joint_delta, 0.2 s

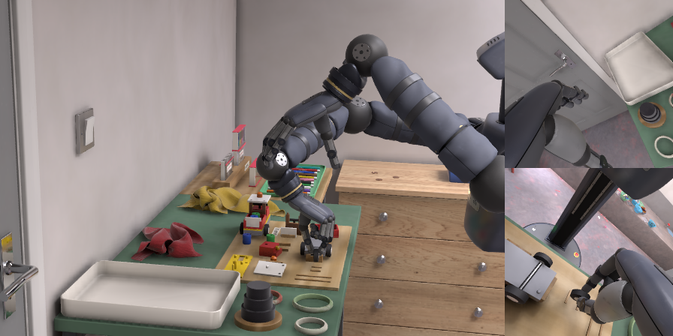R joints 102 0 -116 60 -34 94 57, 479 25 911, 0 0 -100, -100 10 0, 0, tips 15 35 124, 16 57 126, 6 44 70, -10 40 62, -21 40 56. L joints 121 66 -80 91 88 -95 25, 520 391 1200, 0 0 -100, -100 0 0, 96, tips 15 12 123, 21 -106 124, 4 -106 125, -13 -107 122, -28 -104 102. Torso joints 620. Camera 533 1865 1550, 5 -97 -24, -100 -6 2

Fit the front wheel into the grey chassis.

R536566505569501508505499t501507498i501494498m500500498r500500498l500500499 L500499500500500500501500
